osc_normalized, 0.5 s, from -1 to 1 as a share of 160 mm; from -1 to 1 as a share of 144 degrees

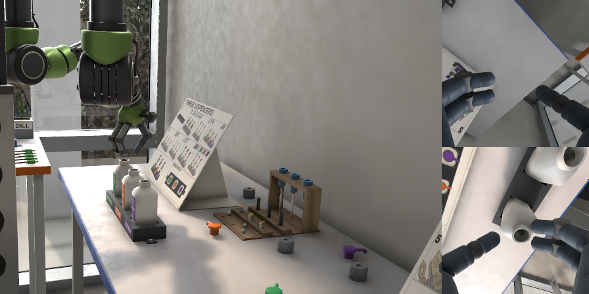R 318 88 146, -6 -1 -100, -96 -28 7, 34, tips 0 -26 130, 12 25 131, -12 25 131. L 367 386 242, 0 0 -100, -34 94 0, 45, tips 0 32 130, 12 -31 131, -12 -31 131. Base. Camera -393 -1109 464, 64 74 -20, 76 -65 5

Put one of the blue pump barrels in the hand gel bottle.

[0.395, -0.521, 0.235, -0.004, -0.016, -0.126, 0.47, 0.000, 0.000, 0.000, 0.000, 0.000, 0.000, 0.000, 0.000, 0.000, 0.000, 0.000, 0.000, 0.000, 0.000, 0.000, 0.28, 0.000, 0.000, 0.000, 0.000, 0.000, 0.000, 0.000, 0.000, 0.000, 0.000, 0.000, 0.000]
